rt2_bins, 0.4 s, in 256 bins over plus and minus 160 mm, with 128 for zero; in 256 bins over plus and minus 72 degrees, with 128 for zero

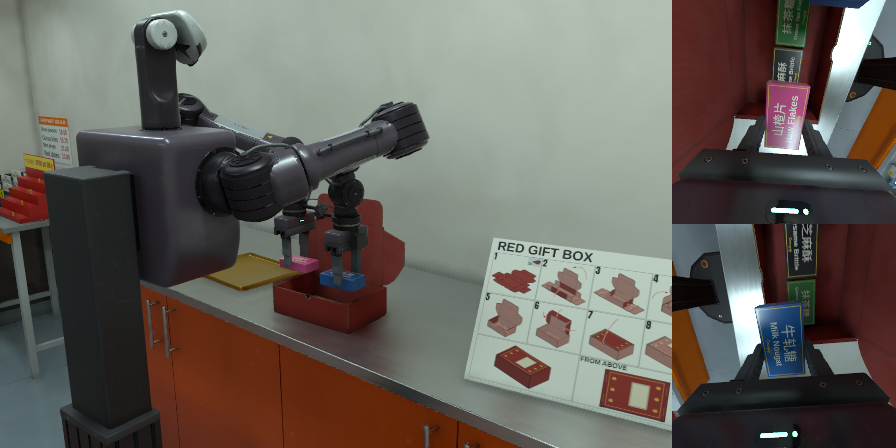R 472 -109 134, -1 0 -100, 100 0 -1, 55. L 512 95 135, -1 0 -100, -100 -1 1, 52. Base. Camera -664 -1021 620, 75 62 -24, 63 -77 -2

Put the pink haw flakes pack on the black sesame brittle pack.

0 157 153 116 128 127 129 138 130 97 116 128 128 128 144 128 128 128
